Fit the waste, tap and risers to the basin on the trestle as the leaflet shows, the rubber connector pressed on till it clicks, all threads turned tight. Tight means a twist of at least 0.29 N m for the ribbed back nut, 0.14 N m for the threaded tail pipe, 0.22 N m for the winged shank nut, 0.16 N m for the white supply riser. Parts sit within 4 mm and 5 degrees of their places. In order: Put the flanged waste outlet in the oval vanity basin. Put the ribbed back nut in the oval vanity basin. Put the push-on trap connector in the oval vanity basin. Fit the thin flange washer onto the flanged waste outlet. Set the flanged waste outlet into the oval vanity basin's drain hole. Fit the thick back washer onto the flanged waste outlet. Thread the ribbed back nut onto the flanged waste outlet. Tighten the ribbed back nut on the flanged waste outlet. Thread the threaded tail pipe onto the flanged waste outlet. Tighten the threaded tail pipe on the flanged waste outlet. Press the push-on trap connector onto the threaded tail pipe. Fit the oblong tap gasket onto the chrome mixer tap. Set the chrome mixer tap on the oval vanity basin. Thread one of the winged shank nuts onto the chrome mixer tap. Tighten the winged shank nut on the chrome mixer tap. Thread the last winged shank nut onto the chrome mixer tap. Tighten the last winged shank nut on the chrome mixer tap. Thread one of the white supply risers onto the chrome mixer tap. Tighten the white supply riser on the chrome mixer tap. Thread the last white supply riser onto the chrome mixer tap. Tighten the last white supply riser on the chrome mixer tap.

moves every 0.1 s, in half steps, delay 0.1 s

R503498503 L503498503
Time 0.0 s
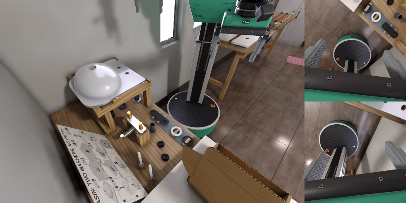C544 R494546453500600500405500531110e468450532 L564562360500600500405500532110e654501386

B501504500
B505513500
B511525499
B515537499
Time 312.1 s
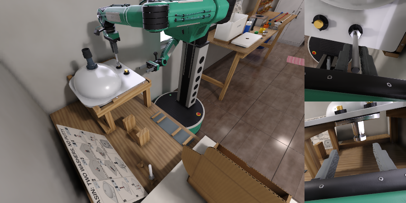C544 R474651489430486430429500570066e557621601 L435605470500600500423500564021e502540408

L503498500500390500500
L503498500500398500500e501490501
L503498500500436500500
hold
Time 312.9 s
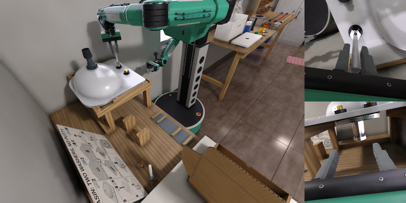C544 R474651489430486430429500570066e557621601 L435605470500600500403500477021e502539408

L504500501500614500500e499510499
L504500501500614500500
L504500501500614500500e500506500
L504500501500616500500
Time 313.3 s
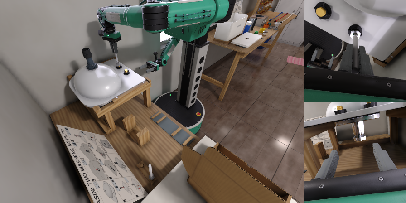C544 R474651489430486430429500570066e557620601 L435605470500600500416500555011e502541407

L504500501500616500500
L504500501500616500500e500504500
L506500500500614500500
L506500500500614500500
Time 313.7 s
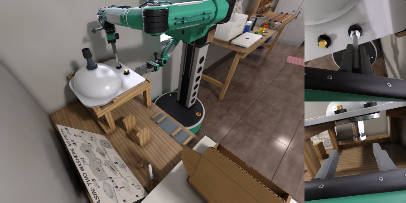C544 R474651489430486430429500570066e557621601 L434605470500600500490500599011e502542407

L506500500500616500500e500504500
L506500500500616500500
L506500500500614500500
L504500498500614500500e500506497
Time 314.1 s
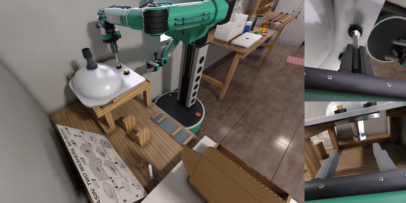C544 R474651489430486430429500570066e557622601 L435605471500600500571500571011e502544407

Re497494497 L504500498500616500500
L504500498500616500500e501500499
L504500498500616500500
L503500500501616499500
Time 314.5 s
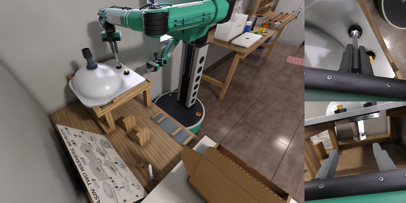C544 R474651489430486430429500570066e557621601 L435605470500600500600500490011e503545407

L504500501500616500500e500504500
L506500500500616500500
L506500500500616500500
L506500500500618500500e500502500
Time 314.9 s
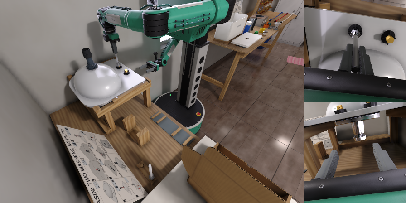C544 R474651489430486430429500570066e557621601 L434605470500600500556500417012e503546407

L504500498500616500500
L503500500500608500500
L503500500500568500500
L503500500500524500500
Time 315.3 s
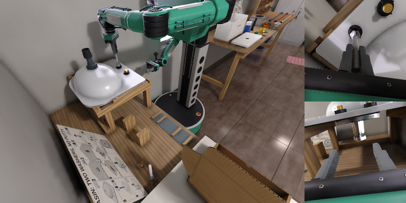C544 R474651489430486430429500570066e557621601 L435605470500600500473500404012e502547407

hold
hold
L503500500500500500525
hold
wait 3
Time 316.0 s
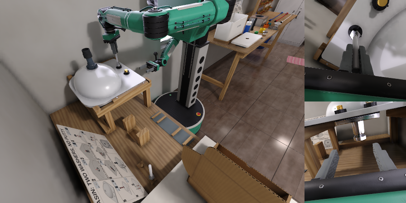C544 R474651489430486430429500570066e557621601 L435605470500600500463500407011e502547407

hold
L503492500
L503456500e499474501
Re500500500 L503420497500498500500e503452500
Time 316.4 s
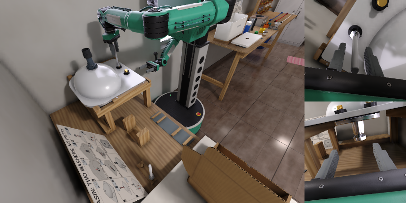C544 R474651489430486430429500570066e557621601 L435604470500600500463500407036e503547407

L505412480500482500500e514446488
L507424457500462500500e523460475
L508460423500434500500e532482456
L513508398500410500500e544504440
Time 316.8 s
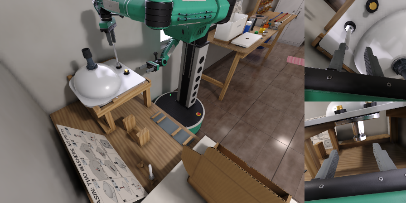C544 R474651489430486430429500570066e557621601 L435587464500600500484500401036e505536404

L513534385499402501500e550514437
L512538386499400501500e550514443
L515538389500400500500
L515540392500402500500
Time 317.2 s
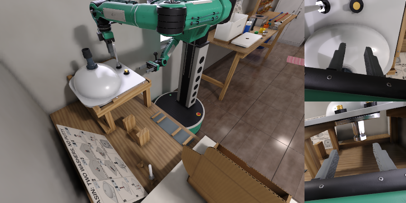C544 R474651489430486430429500570066e557621601 L438594438499600500556500417036e516538391

L518542389497402500500
L521540389497402500500e548516460
L524538391499402501500e548514463
L526538391499400501500e548514465
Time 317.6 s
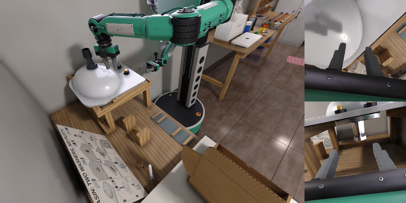C544 R474651489430486430429500570066e557621601 L442603413500600499598500479036e527543381

L529538391500400500500
L531536393500402500500
L532536394499402499500
L535536394499400499500e542514478
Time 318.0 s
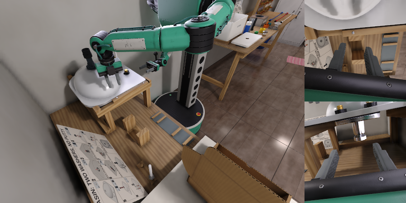C544 R474651489430486430429500570066e557621601 L448612389500600499585500553036e538547374

L539536395500400500500e543514480
L544532396499402501500e543516480
Re499500499 L548534397499402501500e540516483
L549534399500400500500e535522486
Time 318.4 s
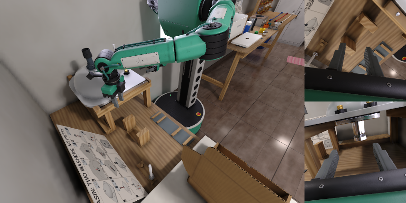C544 R474651489430486430429500570066e557621601 L457621365501600500523500597036e548551369

L551532400500400500500e535518489
L554534403499402499500e532518492
L558530401497402500500e528516490
L561530404499402501500e529518492
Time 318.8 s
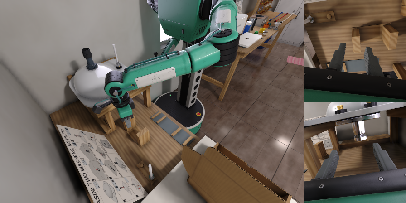C544 R474651489430486430429500570066e557620601 L469629342501600501449500586036e556555366

L564530407499402501500e525520493
L564530407497402500500e517518496
L561532410497406500500e508522500
L556534416499412501500e497524503
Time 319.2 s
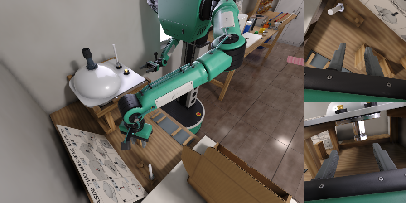C544 R474651489430486430429500570066e557621601 L483636320500600500404500527036e562559364

L547536431499428501500
L533532452499448499500
L519518477499472499500
hold
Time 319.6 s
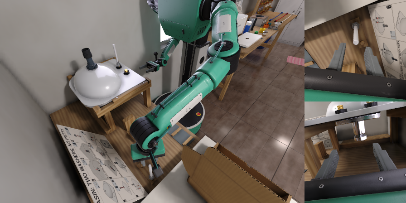C544 R474651489430486430429500570066e557621601 L493644306500600501403500478036e560564366

hold
hold
hold
hold
L497496503
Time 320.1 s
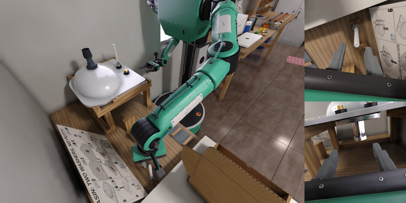C544 R474651489430486430429500570066e557621601 L493645306500600500403500477036e560565366

L496496504
L497496506
hold
hold
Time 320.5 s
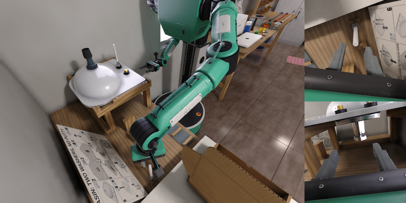C544 R474651489430486430429500570066e557621601 L492644306500600500403500477036e560565366

L500516503
L500534503
L500546503
L499550504
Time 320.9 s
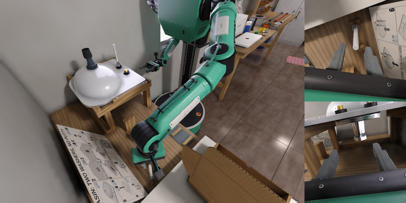C544 R474651489430486430429500570066e557621601 L492650306500600500403500477036e558567367

L500550503
L500546503
L500538503
L500528503
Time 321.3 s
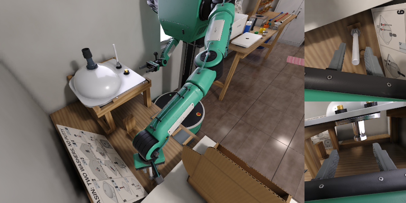C544 R474651489430486430429500570066e557621601 L492661306500600500403500477036e552575371

L500516503
hold
hold
hold
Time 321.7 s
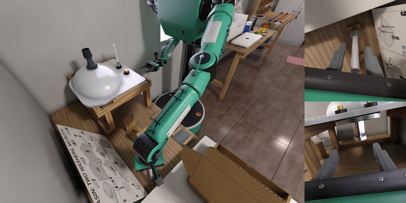C544 R474651489430486430429500570066e557621601 L492665306500600500403500477036e548578373

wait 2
L502496504
L502494504
hold
L502496504
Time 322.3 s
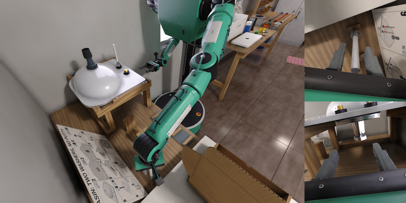C544 R474651489430486430429500570066e557621601 L492664306500600500403500477036e549578373

hold
hold
L502496504500500500464
hold
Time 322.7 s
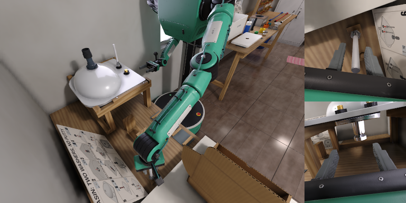C544 R474651489430486430429500570066e557621601 L492664306500600500403500477036e549578373

hold
hold
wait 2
L498480511
L491452530500498500500e550458470
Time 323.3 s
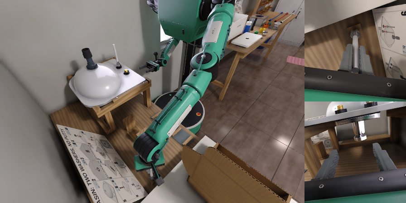C544 R474651489430486430429500570066e557621601 L492664306500600500403500477011e549578373

L485432554
L481430577501498501500
L473432592501496501500
L472434596
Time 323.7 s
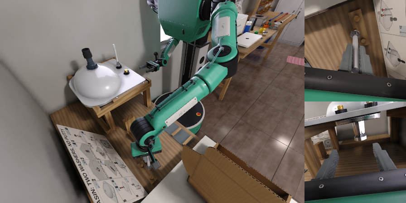C544 R474651489430486430429500570066e557621601 L489652317500600499403500476011e563567365

L472436596503498500500e515460489
L470436595503498500500
L470436595501496499500
L470436595
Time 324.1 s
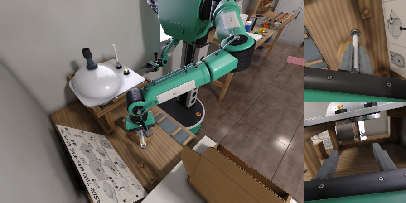C544 R474651489430486430429500570066e557621601 L482639337499600500404499474011e569558363

L469436596503498500500e489470500
L469438596503498500500e482468502
L472436596500498500500
L472436596500496500500
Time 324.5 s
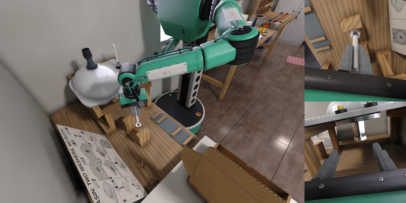C544 R474651489430486430429500570066e557621601 L476625358500600501404500472011e567552363

L472438596
L473438595e464470510
L476442597499498499500e455468513
L477446601e457472515
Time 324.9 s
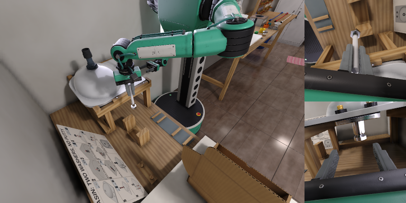C544 R474651489430486430429500570066e557621601 L470613376499600500405500470011e561545364

L476452603499496499500e451478518
L476462606e444482522
L476468609500496500500e440480527
L475474610500494500500e436484531
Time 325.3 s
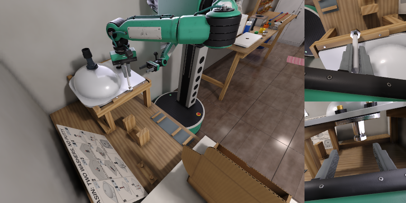C544 R474651489430486430429500570066e557621601 L464601401500600499405500467011e550540368

L474474612501494501500e436484534
L474476612501494501500
L476482609501494501500
L476488606501494501500
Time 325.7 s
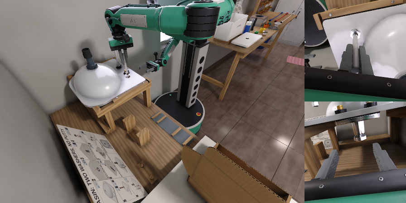C544 R474651489430486430429500570066e557621601 L458596426500600499407500463011e536536376

L480498593500494500500
L485512573500496500500
L491514546e470506524
L497506519e488502510
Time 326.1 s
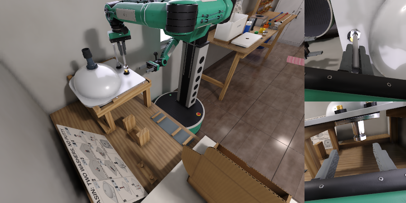C544 R474651489430486430429500570066e557621601 L453596446500600499409500459011e523536385

L502500504501500501500e499500501
Le500500500
hold
hold
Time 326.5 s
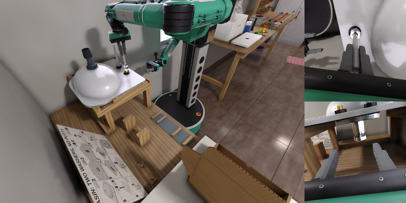C544 R474651489430486430429500570066e557621601 L452597448500600500409500459011e521536386

hold
L504500498
hold
hold
